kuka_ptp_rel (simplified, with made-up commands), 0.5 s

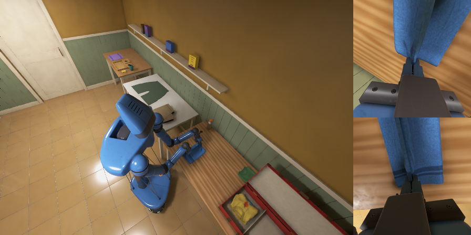R joints -52 27 93 -1 -106 3, 418 214 880, 16 18 -97, 75 -66 0, 7. L joints 25 16 108 17 -106 -147, 544 362 879, 38 -13 -92, -70 61 -38, 7. Torso joints 612. Base. Camera 399 -627 2364, -10 67 -73, 98 18 3

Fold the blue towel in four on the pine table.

R: PTP_REL {A1 -0.60, A2 -0.37, A3 -0.14, A4 -0.55, A5 0.60, A6 0.36}
R: GRIP(4.1)
L: PTP_REL {A1 0.47, A2 -0.68, A3 0.32, A4 0.42, A5 0.49, A6 -0.42}
L: GRIP(4.6)
